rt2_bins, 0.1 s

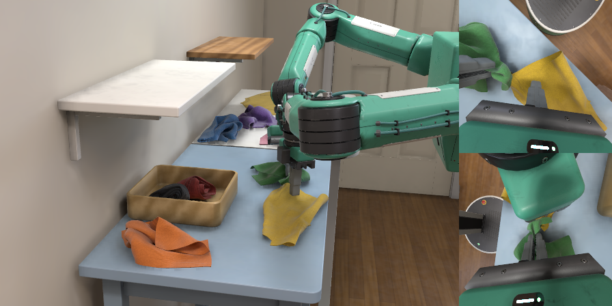R 491 44 842, -12 34 -93, 94 33 0, 5. L 473 135 826, 0 0 -100, -51 86 0, 0. Base. Camera 376 1408 1328, 19 -93 -31, -98 -21 1

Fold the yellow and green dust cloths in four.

0 128 128 128 128 128 128 240 128 128 124 128 128 128 255 128 128 128
